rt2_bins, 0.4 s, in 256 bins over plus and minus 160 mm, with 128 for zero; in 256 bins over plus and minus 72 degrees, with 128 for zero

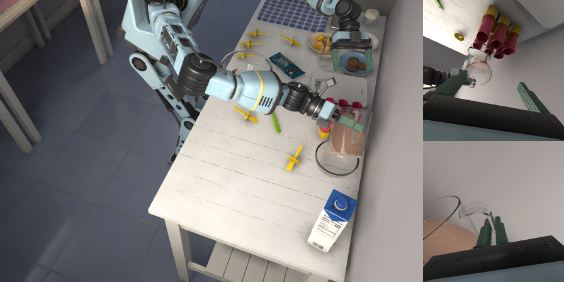R 764 -408 231, 98 -13 -14, 3 -61 79, 10. L 712 -120 210, 34 -78 -53, 89 45 -9, 110. Base. Camera 614 -1196 1057, -23 56 -79, 93 36 -1

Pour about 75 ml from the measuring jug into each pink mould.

0 129 123 128 137 130 128 255 128 128 128 128 128 128 0 128 128 128
